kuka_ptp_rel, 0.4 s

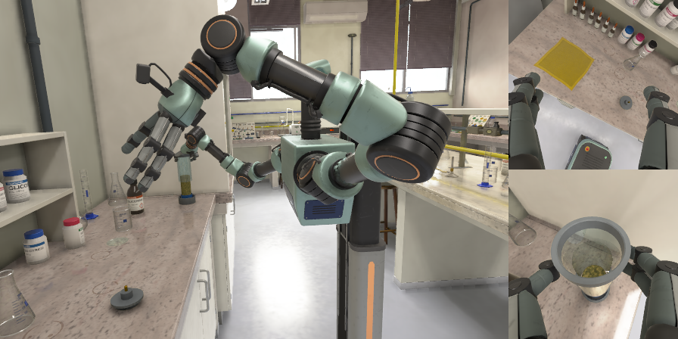R joints 47 46 85 1 -93 126, 594 -676 247, 42 -70 -58, -86 -51 0, 66, tips 0 -44 145, 12 40 146, -12 40 146. L joints 36 113 108 -76 79 -46, 444 495 422, 67 12 -73, 39 -89 21, 126, tips 0 75 145, 12 -74 147, -12 -74 147. Torso joints 673. Base. Camera 267 990 493, -3 -98 -19, -100 4 -4

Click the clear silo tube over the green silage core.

R: PTP_REL {A1 -8.48, A2 1.01, A3 0.74, A4 1.88, A5 4.88, A6 6.08}
R: GRIP(51.6)
L: PTP_REL {A1 0.06, A2 -0.14, A3 -0.02, A4 -0.10, A5 0.10, A6 -0.01}
